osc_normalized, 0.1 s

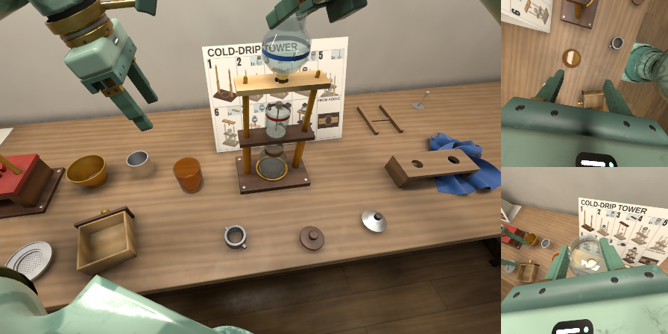R 558 111 1207, 40 67 -62, 86 -52 -1, 52. L 394 307 1092, 11 -22 -97, -87 -49 1, 68. Base. Camera 153 27 1329, 59 22 -78, 35 -94 0

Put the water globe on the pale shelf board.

[0.000, -0.001, -0.032, 0.000, 0.000, 0.000, 0.23, 0.000, 0.000, 0.000, 0.000, 0.000, 0.000, -0.25, 0.000, 0.000, 0.000]
